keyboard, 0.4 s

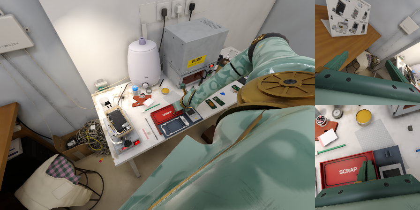R 111 630 488, -24 87 43, 88 1 47, 3. L -450 408 -277, -62 41 67, 57 -36 74, 110. Base. Head -46 51. Camera 656, 0 78 62, 100 0 0

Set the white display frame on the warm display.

R> z9
